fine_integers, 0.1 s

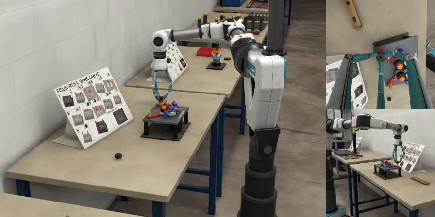R 335 -643 139, 0 0 -100, -36 93 0, 24, tips 0 -18 199, 17 9 199, -14 10 199. Base. Camera 546 1626 927, -9 -93 -35, -99 10 -1
33450,-64322,13897,-5747,30875,60,2353,0,-1821,19875,1658,901,19880,-1438,983,19911,0,0,0

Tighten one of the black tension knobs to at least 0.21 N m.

33345,-64428,13951,-2488,31312,72,884,0,-272,19388,-215,-330,19163,405,-531,19037,-2,6,1
